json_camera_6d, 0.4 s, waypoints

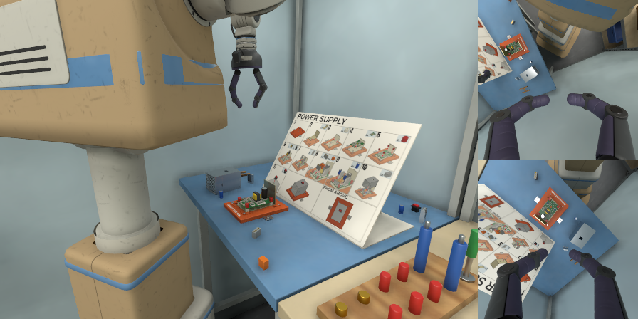R 25 -172 764, 3 96 27, -91 -8 40, 34, tips 0 -25 146, 0 25 147. L -265 -325 710, 3 96 27, -99 5 -10, 25, tips 0 21 130, 0 -20 130. Base. Camera 350, -3 -96 -27
{"right": {"position": [0.025, -0.172, 0.764], "rotation": [-0.412, 0.253, -0.875, -0.911, -0.085, 0.404], "gripper": 0.034, "thumb": [0.000, -0.025, 0.146], "index": [0.000, 0.025, 0.147]}, "left": {"position": [-0.265, -0.325, 0.710], "rotation": [0.108, 0.264, -0.959, -0.994, 0.053, -0.097], "gripper": 0.025, "thumb": [0.000, 0.021, 0.130], "index": [0.000, -0.020, 0.130]}, "base": [0.000, 0.000, 0.000]}

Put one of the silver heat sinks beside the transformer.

{"right": {"position": [0.024, -0.172, 0.764], "rotation": [-0.412, 0.253, -0.875, -0.911, -0.085, 0.404], "gripper": 0.035, "thumb": [0.000, -0.026, 0.146], "index": [0.000, 0.026, 0.147]}, "left": {"position": [-0.265, -0.325, 0.710], "rotation": [0.108, 0.264, -0.959, -0.994, 0.053, -0.097], "gripper": 0.024, "thumb": [0.000, 0.022, 0.130], "index": [0.000, -0.021, 0.131]}, "base": [0.013, -0.007, 0.103]}
